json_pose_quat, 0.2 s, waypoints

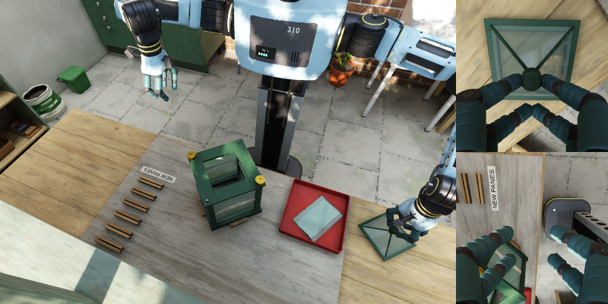R 357 -294 320, -1 0 -100, -100 -1 1, 39, tips 18 -27 131, 19 27 131, -19 27 131, -19 -27 131. L 436 481 60, 0 0 -100, -73 -68 0, 16, tips 18 15 130, 19 -17 130, -19 -6 126, -19 6 126. Camera 846 125 810, -54 -25 -80, -35 93 -5
{"right": {"position": [0.357, -0.294, 0.320], "rotation": [0.004, 0.710, -0.704, -0.001], "gripper": 0.039, "thumb": [0.018, -0.027, 0.131], "index": [0.019, 0.027, 0.131], "middle": [-0.019, 0.027, 0.131], "ring": [-0.019, -0.027, 0.131]}, "left": {"position": [0.436, 0.481, 0.060], "rotation": [0.000, -0.916, 0.401, 0.001], "gripper": 0.016, "thumb": [0.018, 0.015, 0.130], "index": [0.019, -0.017, 0.130], "middle": [-0.019, -0.006, 0.126], "ring": [-0.019, 0.006, 0.126]}}

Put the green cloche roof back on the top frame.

{"right": {"gripper": 0.038, "middle": [-0.019, 0.026, 0.131]}, "left": {"position": [0.436, 0.481, 0.063], "gripper": 0.001, "thumb": [0.018, 0.000, 0.124], "index": [0.019, 0.006, 0.120], "middle": [-0.019, 0.005, 0.121], "ring": [-0.019, -0.005, 0.121]}}
